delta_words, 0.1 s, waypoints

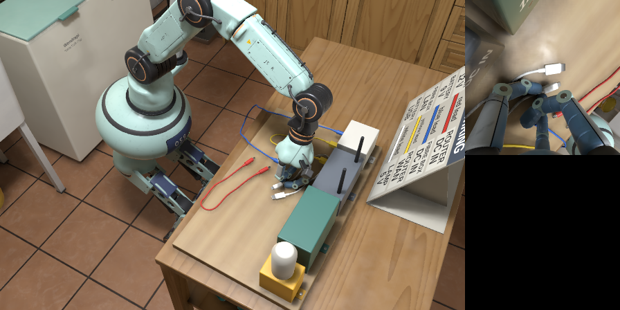R 102 940 698, -23 95 -20, -92 -15 35, 13, tips 0 -10 138, -18 -10 96, -11 6 135. Base. Camera 1825, -2 76 65, 100 3 0

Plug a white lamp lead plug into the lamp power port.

R left 1 down 2 cw 1 close 6t500506499i500500500m505498499 B499500500
